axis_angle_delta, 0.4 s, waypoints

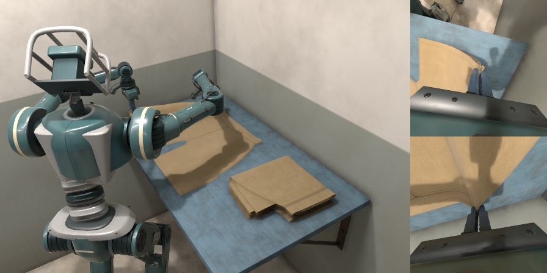R 659 -410 70, 36 -38 -86, 81 58 8, 5. L 504 -4 113, -1 -1 -100, 82 57 -1, 3. Base. Camera -909 -541 917, 82 11 -56, 10 -99 -5

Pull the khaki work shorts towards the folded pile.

right position: -3.5 -2.4 3.8; rotation: 0.58 -0.81 0.00 12.8; gripper: 0.7
left position: -5.9 -4.5 9.6; rotation: 0.85 -0.52 0.06 0.3; gripper: 0.0
base: 0.0 0.0 0.0
